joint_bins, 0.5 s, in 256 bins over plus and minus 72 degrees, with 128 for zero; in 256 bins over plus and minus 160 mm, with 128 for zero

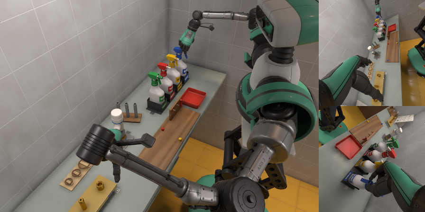R joints 91 92 -98 81 115 -69 -98, 395 -564 1057, 19 -30 -94, 27 93 -24, 5, tips 16 32 124, 16 59 126, 6 44 68, -10 42 60, -22 41 54. L joints 71 71 -40 77 111 -103 -57, 438 422 1259, 0 1 -100, -35 94 0, 96, tips 15 12 123, 21 -106 124, 4 -106 125, -13 -107 122, -28 -104 102. Torso joints 390. Base. Camera 220 784 1823, 19 -72 -67, -97 -24 -2

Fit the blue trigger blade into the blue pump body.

128 127 128 126 128 128 128 0 128 128 128 128 128 128 128 128 128 128 128 128 128 128 128 128 128 128 128 128 128 128 255 128 128 128 128 128 128 128 128 128 128 128 128 128 128 128 128 128 128 128
